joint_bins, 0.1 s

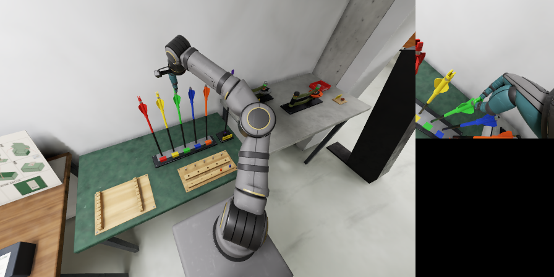R joints 45 55 94 66 -78 74 31, 615 -8 448, 1 0 -100, 100 -6 1, 1, tips 13 29 105, 13 50 106, 5 36 62. Torso joints 588. Base. Camera 10 125 824, 59 -28 -76, -43 -90 0

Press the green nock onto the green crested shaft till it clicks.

127 128 127 127 128 128 128 4 128 128 128 128 128 128 128 128 128 128 128 128 128
